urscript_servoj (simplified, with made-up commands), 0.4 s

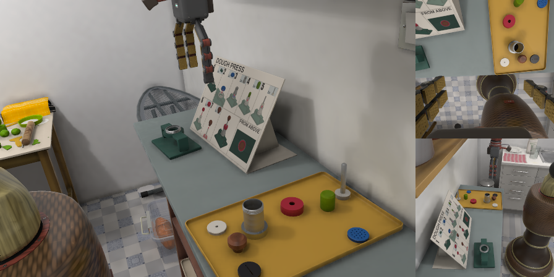R joints -17 -3 19 103 0 62 17, 485 139 349, 0 0 -100, 0 -100 0, 132. Torso joints 249. Camera 260 -627 574, 26 86 -43, 94 -34 -11
servoj([-0.2941, -0.0536, 0.3242, 1.7948, 0.0001, 1.0738, 0.2940])
rq_move(0)
set_torso([0.249])

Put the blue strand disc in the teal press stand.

servoj([-0.2724, -0.0429, 0.3325, 1.7925, -0.0015, 1.0501, 0.2641])
rq_move(77)
